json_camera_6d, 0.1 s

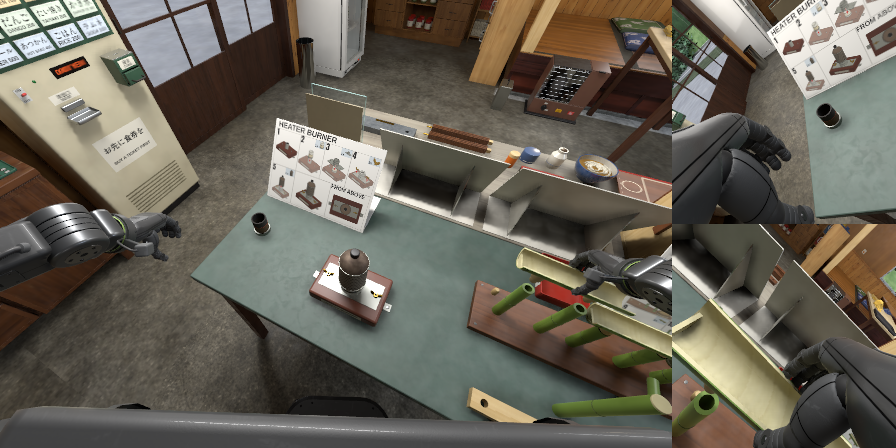R 510 118 561, 0 60 80, 42 -72 55, 48, tips 13 11 104, 17 71 106, 3 72 105, -11 73 102, -23 68 92. L -356 45 566, -1 60 80, -4 80 -60, 44, tips 12 -11 104, 18 -68 105, 3 -68 106, -11 -68 103, -23 -70 91. Base. Camera 768, 0 -61 -80
{"right": {"position": [0.510, 0.118, 0.561], "rotation": [-0.907, -0.336, 0.254, 0.422, -0.723, 0.548], "gripper": 0.048, "thumb": [0.013, 0.011, 0.104], "index": [0.017, 0.071, 0.106], "middle": [0.003, 0.072, 0.105], "ring": [-0.011, 0.073, 0.102], "little": [-0.023, 0.068, 0.092]}, "left": {"position": [-0.356, 0.045, 0.566], "rotation": [0.999, 0.033, -0.018, -0.037, 0.796, -0.605], "gripper": 0.044, "thumb": [0.012, -0.011, 0.104], "index": [0.018, -0.068, 0.105], "middle": [0.003, -0.068, 0.106], "ring": [-0.011, -0.068, 0.103], "little": [-0.023, -0.070, 0.091]}, "base": [0.000, 0.000, 0.000]}

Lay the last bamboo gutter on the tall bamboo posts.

{"right": {"position": [0.512, 0.124, 0.567], "rotation": [-0.907, -0.336, 0.255, 0.422, -0.723, 0.548], "gripper": 0.034, "thumb": [0.013, 0.033, 0.100], "index": [0.018, 0.059, 0.105], "middle": [0.003, 0.065, 0.104], "ring": [-0.010, 0.070, 0.101], "little": [-0.023, 0.068, 0.092]}, "left": {"position": [-0.357, 0.045, 0.567], "rotation": [0.999, 0.032, -0.019, -0.037, 0.795, -0.605], "gripper": 0.044, "thumb": [0.013, -0.010, 0.104], "index": [0.018, -0.067, 0.105], "middle": [0.003, -0.068, 0.106], "ring": [-0.011, -0.068, 0.103], "little": [-0.023, -0.070, 0.091]}, "base": [0.000, 0.000, 0.000]}
